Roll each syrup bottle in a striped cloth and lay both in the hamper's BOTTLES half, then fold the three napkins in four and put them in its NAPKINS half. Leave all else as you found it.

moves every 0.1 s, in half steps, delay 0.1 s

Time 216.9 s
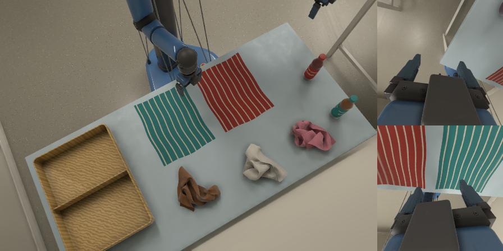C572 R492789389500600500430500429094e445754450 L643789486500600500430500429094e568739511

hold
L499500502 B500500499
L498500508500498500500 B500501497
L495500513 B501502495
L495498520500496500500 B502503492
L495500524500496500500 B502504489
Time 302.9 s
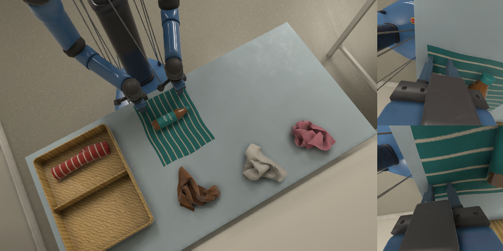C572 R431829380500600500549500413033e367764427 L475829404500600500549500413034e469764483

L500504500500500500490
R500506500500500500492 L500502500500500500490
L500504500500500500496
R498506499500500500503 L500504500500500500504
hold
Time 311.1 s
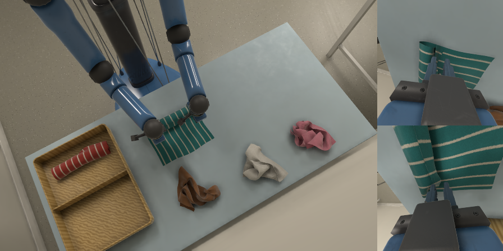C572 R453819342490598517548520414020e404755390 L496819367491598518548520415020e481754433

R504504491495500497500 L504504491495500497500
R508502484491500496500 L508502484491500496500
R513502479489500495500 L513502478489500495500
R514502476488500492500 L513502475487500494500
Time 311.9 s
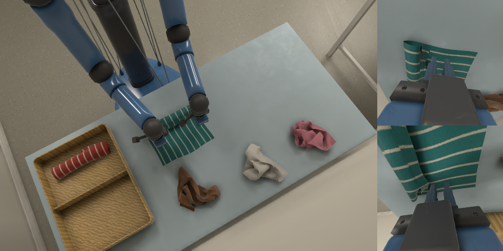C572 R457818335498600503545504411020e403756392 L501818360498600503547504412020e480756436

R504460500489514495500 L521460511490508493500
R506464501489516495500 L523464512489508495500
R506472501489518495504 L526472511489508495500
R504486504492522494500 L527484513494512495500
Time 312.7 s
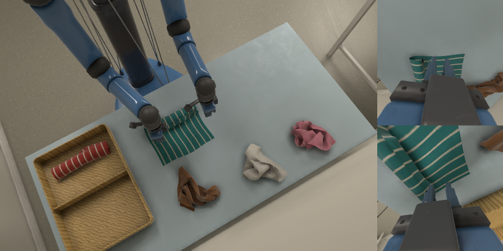C572 R458810338505600492514491401033e399759398 L512809367505600493531492405020e480759444

R503500526498534495505 L529498532499518497500
R502500528496536494500 L530498533500520496500
R501502530497536492504 L530498533500520496500
R501502530499536493500 L529496530499518497500
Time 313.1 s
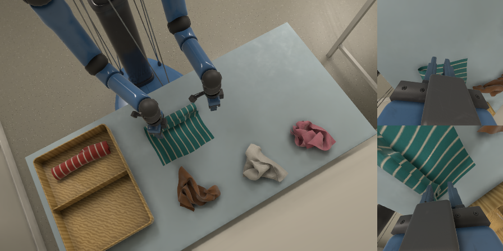C572 R459810344508599488487489401042e396761403 L518809374506599492516491402020e481761450

R500500527499534493505 L529498532499518497500
R500500527499532493500 L528498530499518497500
R498502526498532495504 L524498528499518497500
R500502522498530495500 L521498524499516497500
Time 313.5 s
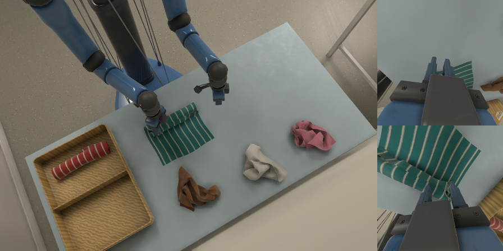C572 R459810350509598484458490410051e391763409 L525808381506599489500489401020e481762455

R501502521498526495504 L519500521499514497500
R499500515498522495500 L514500516499512497500
R499500511500520496500 L509500513499510497500
R499500506501512498500 L505498507
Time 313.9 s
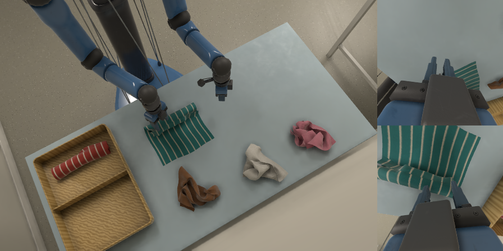C572 R459811354510598482444491418055e389763411 L528808385507599488491489401020e481763457

hold
hold
L500500500
R502500501500502500503
R503502508501510498500
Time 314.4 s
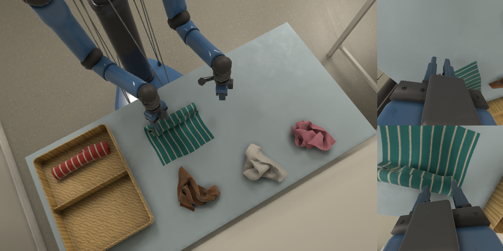C572 R459811354510598482441491420055e389763411 L529808385507599488490489401020e480763458

R504504518502518496506
R506506528503526495500
R507506535503530495503
R508508538503532495500
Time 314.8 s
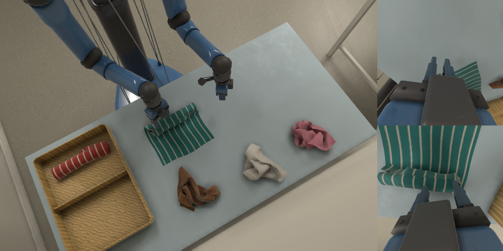C572 R460812359510598482429494430064e388764413 L529808385507599488490489401020e480763458

R507512535504532493500
R507512530504528493500
R504512524503522495500
R502516514501514498500
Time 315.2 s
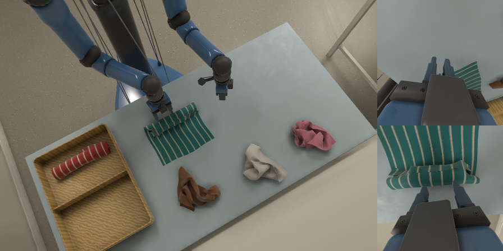C572 R462814366510598482415499448064e386764416 L529808385507599488490489401020e480763458

R499518506500504500503
R499516502
R500514500
R503508495
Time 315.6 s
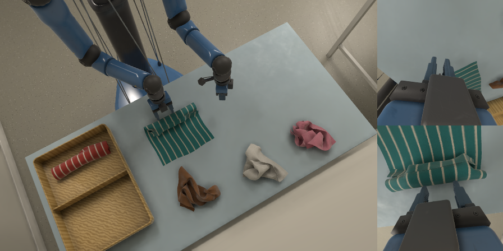C572 R461818367510598481413500451064e385764416 L529808385507599488490489401020e480763458

R505498489
R508494484500500500497
R509496482
R513496479
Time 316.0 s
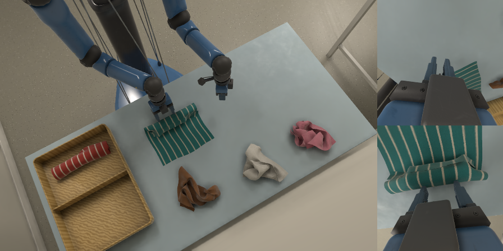C572 R463818365510598481413500451067e387764415 L529808385507599488490489401020e480763458

R513496478500500500509
R513496475
R513496473
R515496474
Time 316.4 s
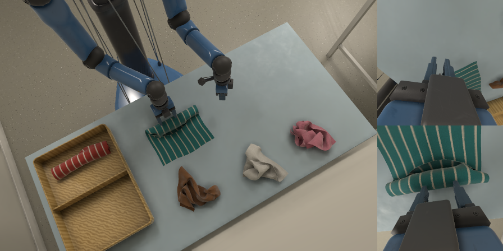C572 R465817360510598482413500451065e391763412 L529808385507599488490489401020e480763458

R516498472
R515498470
R514496471
R516496472
